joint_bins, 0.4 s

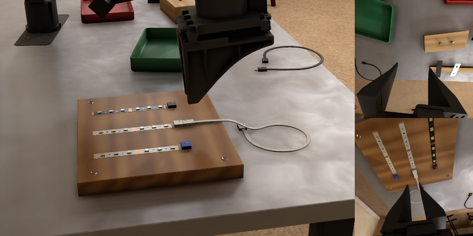R joints 23 17 97 62 91 16, 355 -167 68, 9 2 -100, -12 99 1, 24. L joints 0 25 77 79 88 -1, 397 295 108, -1 -3 -100, 1 100 -3, 75. Camera 354 -759 334, -2 89 -46, 100 1 -3

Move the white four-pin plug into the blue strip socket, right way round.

132 133 140 112 128 125 83 128 128 128 128 128 128 255
